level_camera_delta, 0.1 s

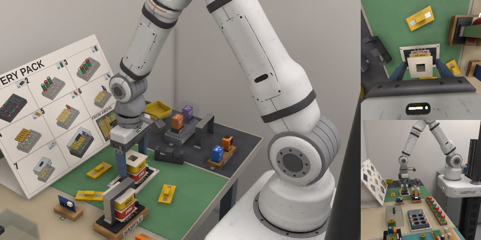R -109 762 998, 1 100 -1, -51 0 -86, 79. Base. Camera 820, 1 54 84, 100 -2 0

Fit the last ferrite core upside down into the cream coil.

R502469502501506501500 B500500500
